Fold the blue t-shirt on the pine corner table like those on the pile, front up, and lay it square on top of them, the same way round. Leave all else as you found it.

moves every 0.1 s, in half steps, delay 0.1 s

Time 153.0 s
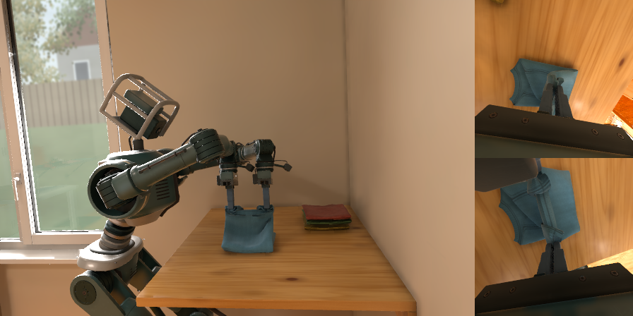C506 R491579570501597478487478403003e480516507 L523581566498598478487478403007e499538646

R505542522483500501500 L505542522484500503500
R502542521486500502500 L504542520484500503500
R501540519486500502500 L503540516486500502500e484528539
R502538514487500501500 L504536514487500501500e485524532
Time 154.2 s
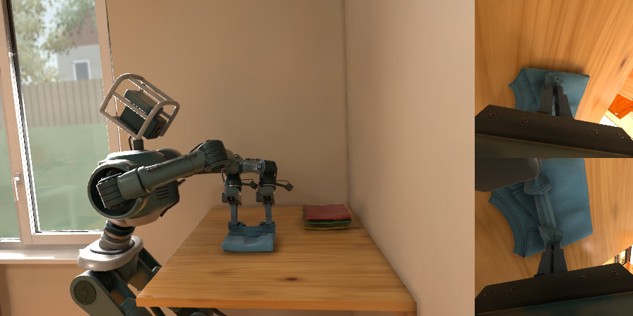C506 R492596577498591458488458410003e482525529 L524597573495591458488458410007e493552663

R501508508 L501510508
R504512514 L501514513
R503516516 L502516514
R501518517 L503518516
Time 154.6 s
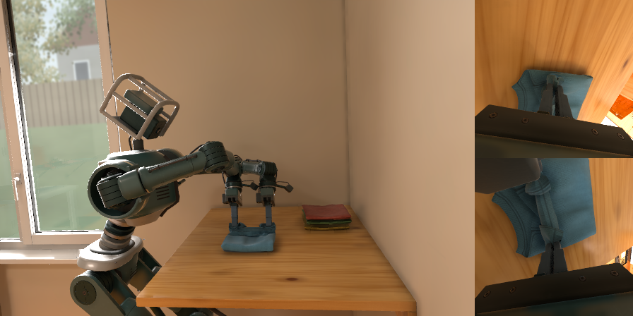C506 R492598579498591458488458410003e482526531 L525599575495591458488458410007e492552664

R503516516 L503518516500502500500
R502514514 L502514514
R502512510500498500500 L500510511
R500506506 L500506506
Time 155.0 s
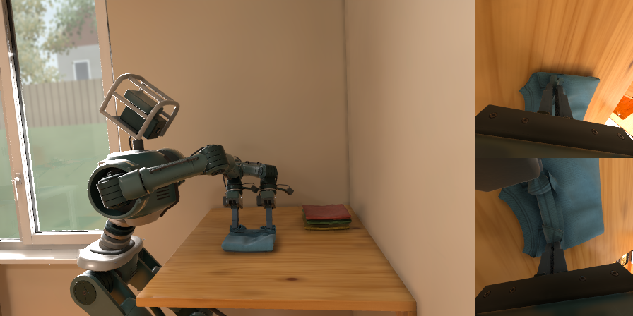C506 R493601583498591458488458410003e481529535 L525602578494591458488458410007e491554666

hold
L500500500
hold
R500500500500500500519 L500500500500500500515
L500500500
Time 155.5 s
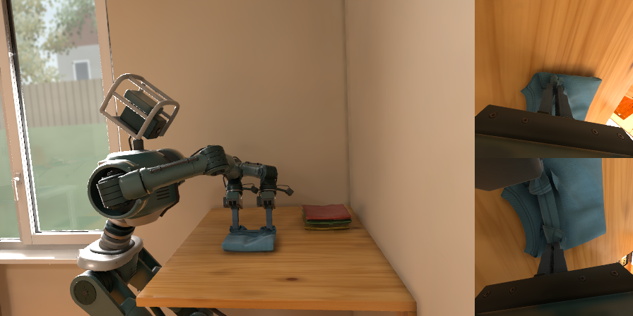C506 R493602583498591458489458410005e481530536 L525603578494591458488458410007e490554667

hold
hold
hold
hold
R502502504506500500500 L500500504506500500500
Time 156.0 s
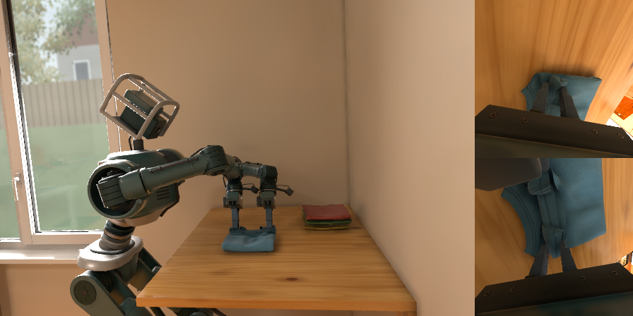C506 R493602583498591458489458410022e481530536 L525603578494591458488458410022e490554667

R503502507510502498500 L501502508511500500500
R503504512514502498500 L502502510514500498500
R502504514516500497500 L502504514516498497500
R503504516518500497500 L503504516516498497500
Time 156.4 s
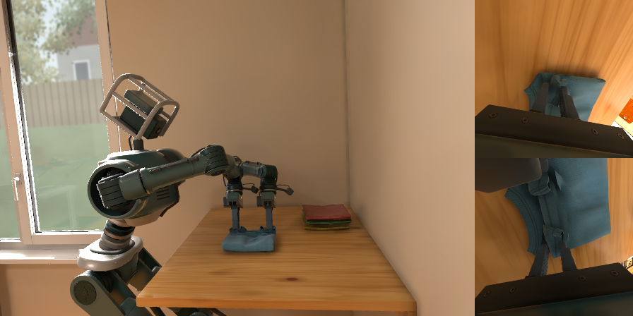C506 R493602585499593464488464408022e482530533 L525603580495593464488464408022e491553665

R503504518518500497500 L501504519519500499500
R505504522519500499500 L503502523521500498500
R504502524521500498500 L502502525521500498500
R503502529521500498500 L504504531519500499500
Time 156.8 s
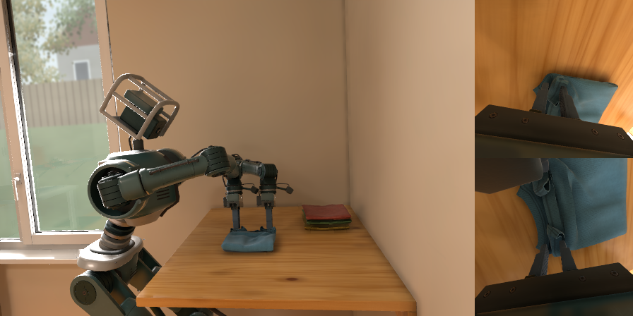C506 R494603589501597476487477404022e483530530 L526604584497597477488477403022e493551663

R505502533518500497500 L505502533519500499500
R506504534518500497500 L505502533520500496500
R504500531518500497500 L504500531518500497500
R503488523514500498500 L504488524513500499500
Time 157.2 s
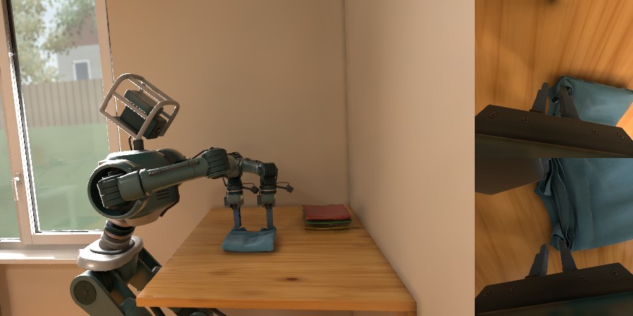C506 R495604595503599490487491401022e484532528 L527605591499600491487491401022e493548662

R501474517508500499500 L504474520508500499500
R499460513506500500500 L504460516506500500500
R498456512 L502456510504500500500
R500470504 L502470504
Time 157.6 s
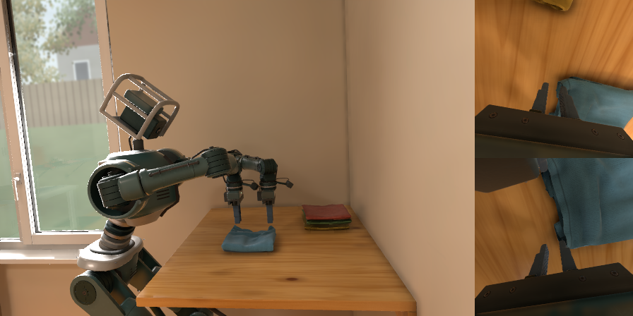C506 R495599600504600498487499401022e483530527 L527600595500600499487499401022e493545663

R501490502502500499500 L501490502
R500500500
hold
R500500500
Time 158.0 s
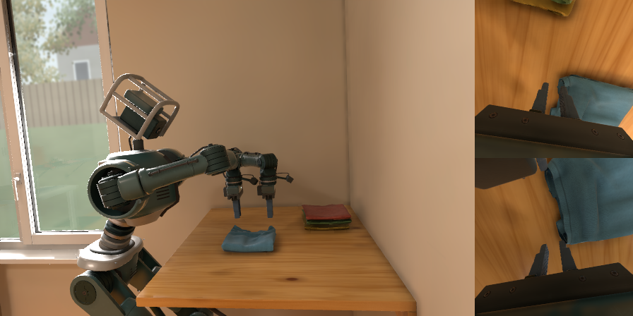C506 R495595600504600500487500401022e483528526 L528596596499600500487500401022e493544663

R501500497500502500522 L500500500500498500522
R501500482501508502500 L502500499500492500500
R500500465502516504500 L501498497501484502500
R500500454500522504500 L502498495501478502500e502492495
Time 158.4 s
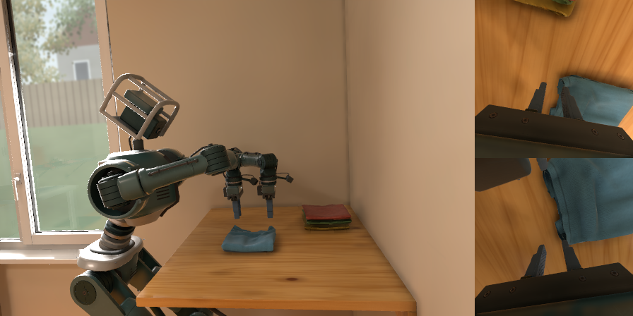C506 R495595599504600500484500401036e483528525 L528596596499600500490500401034e493544663

R501500452500524504500 L502498495501476502500
R502500449502526504500 L501498493499474503500
R505500446502528504500 L501500493499472503500
R506500443500530504500e497490451 L501500493502470504500
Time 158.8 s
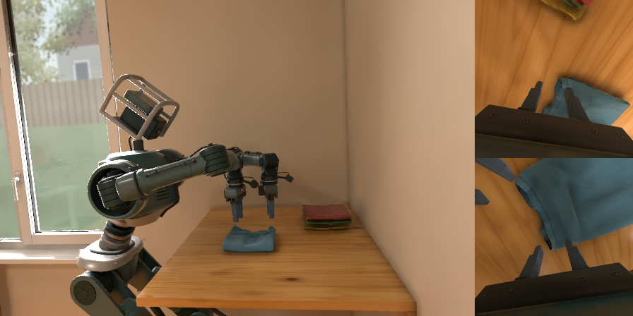C506 R495595589501600500467500405044e484527515 L528596595498600500507500400044e494543661

R506500443500530504500e494488450 L503500492502470504500
R509500444502532506500 L502500490500468504500
R512500445502534506500 L500500489499466503500
R514500446500534506500 L500500489499466503500
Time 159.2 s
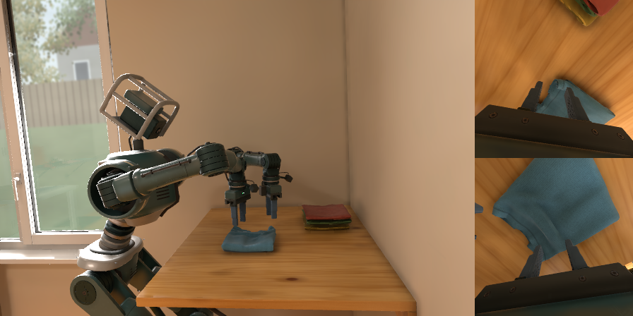C506 R497595577498600501447500415044e483526503 L529596593495600499529501404044e495543659

R517500447500534506500 L502500488500466504500
R521500452500536506500 L502500488502464506500
R523500456500536504500 L502500488502464506500
R522502460500536506500 L499502487502464506500
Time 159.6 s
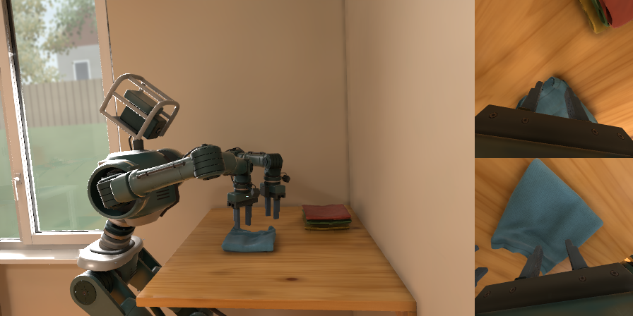C506 R501595566494600503427498432044e481526493 L529595590492600498553503415044e496543657

R526502463499536507500 L499504487503464507500e503494488
R528504464497536508500e496502484 L498504486503464507500
R527504467498536510500e496502486 L500504485503464507500
R527506467499534509500e496502486 L498506486502466506500
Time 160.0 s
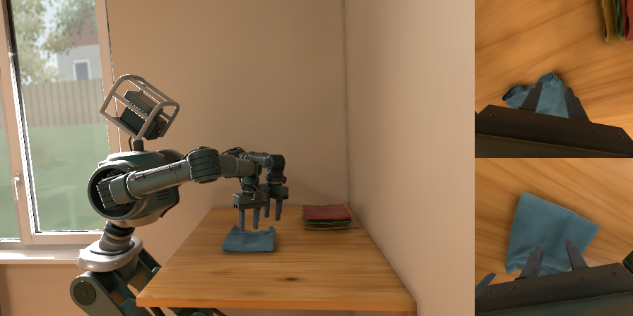C506 R506595558490599505412493454044e479527488 L529596588488599498573508433044e497542654

R528510469499534507500e498508490 L498510486505468507500
R530508472499532507500 L498508486505468507500
R528508473497530508500 L498508486502470506500
R527508476497530508500 L498508486502470506500
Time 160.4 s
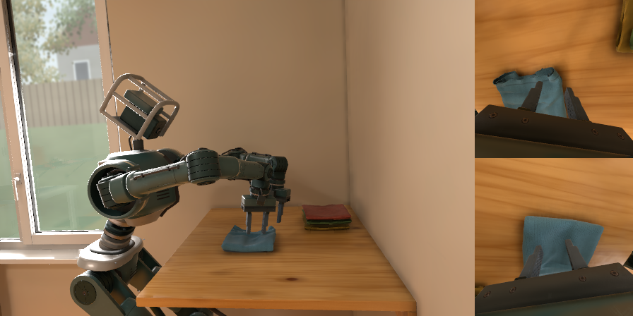C506 R512596551485599507403487477044e479529486 L528598584484599498587513453044e498543650

R527508482498528505500 L498508486502472506500
R528508484500526504500 L496508486502474506500
R526508485500524504500 L496506486502476504500
R524508485498522505500 L499506487502478504500
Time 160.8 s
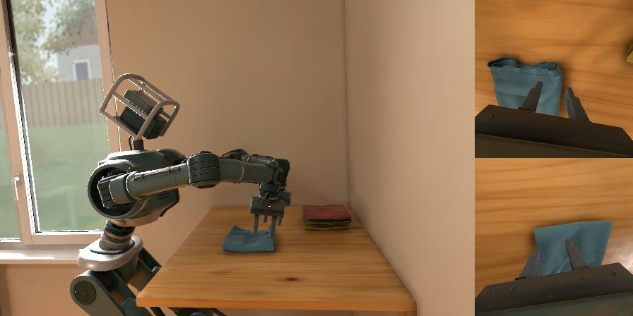C506 R518598547482598509402482498044e479531486 L528599581480598496594518472044e499544648

R521506489498518505500 L500506489502482504500
R513504495499512503500 L500504494501488502500
hold
L498500501500500500500
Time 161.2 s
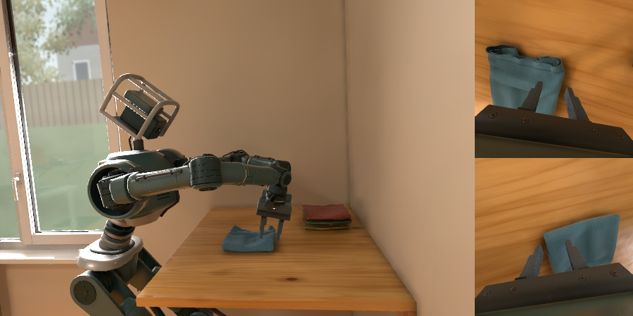C506 R522599545480597511403479512044e480533487 L527600579479598494597520486044e499545646

hold
L500502500
R499504503 L500504500
R500510504 L497508499
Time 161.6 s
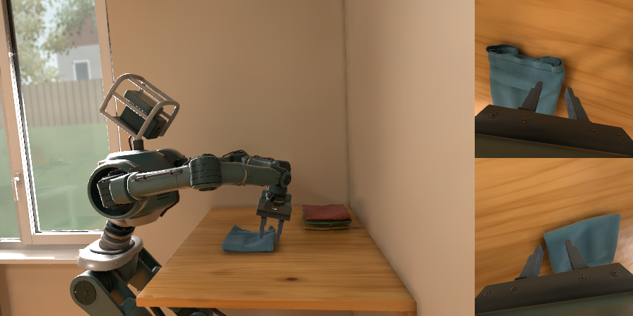C506 R522599545480597511403479512044e480533487 L527601579479598495597520486044e499545646

R498512505 L497512499
R499512503501500497500 L498512501
R498510501 L498512501
R498510501 L500512500499500498500
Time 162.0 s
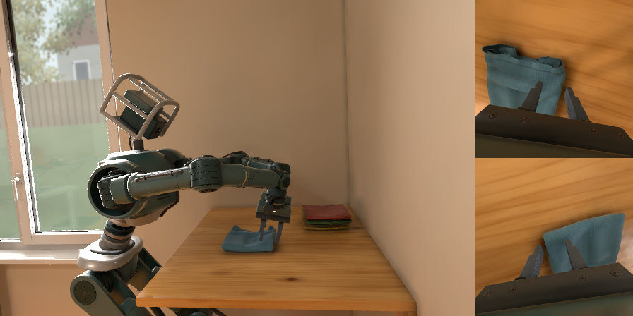C506 R522602546481598511403480511044e480534487 L527603579479598495597520486044e499546646

R499512503 L500512500
R499512503499498498500 L498512501
R501512502 L500512500
R498512501 L500512500
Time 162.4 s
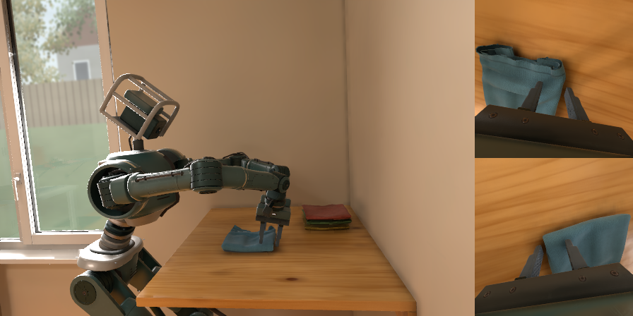C506 R522604546482598511402481511044e480535487 L527606579479598494597520486044e499548647

R500512500 L500512500
R500512500 L500512500
R500512500 L500512500
R500512500 L500512500
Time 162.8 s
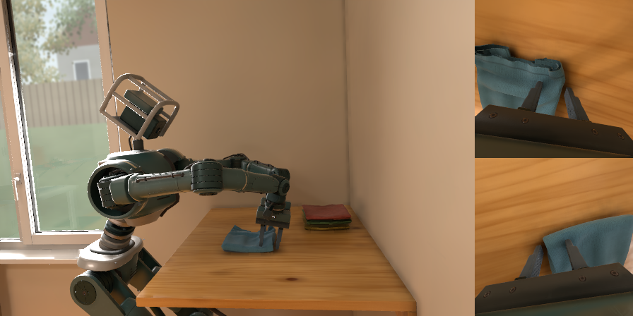C506 R522607546482598511402481511044e481536487 L527608579479598494597520486044e499549647

R500512500 L500510500
R500512500 L500510500
R500512500 L500512500
R500500500 L500498500
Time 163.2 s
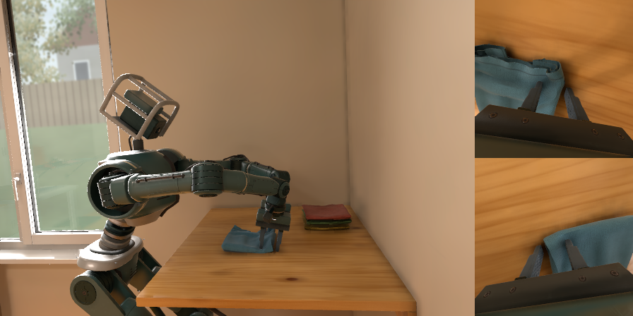C506 R522609546482598511402481511044e481537487 L527610579480598494597519486044e499550647

hold
hold
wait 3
L500502500
R499504498 L499504498
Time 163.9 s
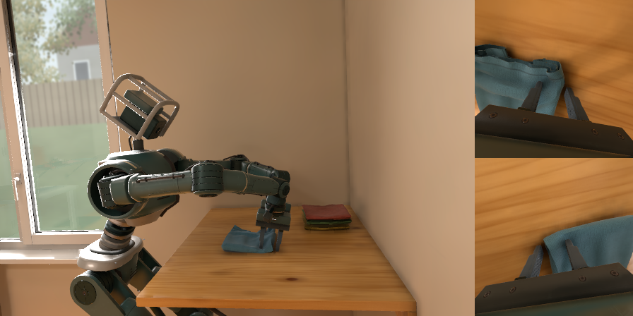C506 R522609546482598511402481511044e481537487 L527610579479598494597520486044e499550647

L499506498
R500506500 L497508499
L497508499500502500500
R498506501
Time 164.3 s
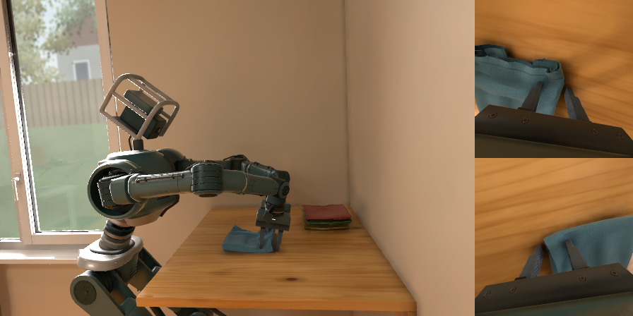C506 R522609546482598511402481511044e481537487 L527610579480598494597519486044e499550647

R498508501
hold
L499506498
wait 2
R498506501501500502490 L499506498499500503490
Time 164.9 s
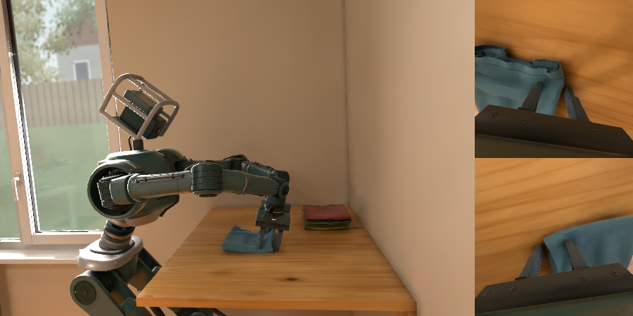C506 R522609546483598511402482511044e481537487 L527610579480598495597519485044e499550647

hold
L497506499
hold
R500506500500500500497
